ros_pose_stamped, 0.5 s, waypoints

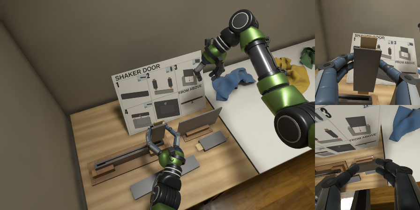R 679 -53 271, 2 3 -100, 14 -99 -2, 35, tips 0 -27 145, 12 26 147, -12 26 147. L 501 162 198, 96 26 4, 26 -97 -1, 47, tips 0 31 144, 12 -34 146, -12 -34 146. Camera 152 217 858, 57 -8 -82, -12 -99 1
right_pose: {position: {x: 0.6791, y: -0.0529, z: 0.2715}, orientation: {x: -0.997, y: -0.072, z: -0.011, w: 0.012}}
right_gripper: {position: 0.0355}
right_thumb: {thumb_x: 0.0000, thumb_y: -0.0267, thumb_z: 0.1451}
right_index: {index_x: 0.0115, index_y: 0.0259, index_z: 0.1467}
right_middle: {middle_x: -0.0115, middle_y: 0.0259, middle_z: 0.1467}
left_pose: {position: {x: 0.5013, y: 0.1623, z: 0.1983}, orientation: {x: -0.686, y: -0.089, z: -0.715, w: 0.096}}
left_gripper: {position: 0.0474}
left_thumb: {thumb_x: 0.0000, thumb_y: 0.0307, thumb_z: 0.1443}
left_index: {index_x: 0.0115, index_y: -0.0337, index_z: 0.1465}
left_middle: {middle_x: -0.0115, middle_y: -0.0339, middle_z: 0.1465}

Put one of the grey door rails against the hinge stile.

right_pose: {position: {x: 0.6790, y: -0.0527, z: 0.2716}, orientation: {x: -0.997, y: -0.072, z: -0.011, w: 0.012}}
right_gripper: {position: 0.0359}
right_thumb: {thumb_x: 0.0000, thumb_y: -0.0269, thumb_z: 0.1451}
right_index: {index_x: 0.0115, index_y: 0.0257, index_z: 0.1461}
right_middle: {middle_x: -0.0115, middle_y: 0.0257, middle_z: 0.1461}
left_pose: {position: {x: 0.5042, y: 0.1610, z: 0.1858}, orientation: {x: -0.698, y: -0.107, z: -0.702, w: 0.097}}
left_gripper: {position: 0.0324}
left_thumb: {thumb_x: 0.0000, thumb_y: -0.0014, thumb_z: 0.1323}
left_index: {index_x: 0.0115, index_y: -0.0046, index_z: 0.1377}
left_middle: {middle_x: -0.0115, middle_y: -0.0056, middle_z: 0.1381}
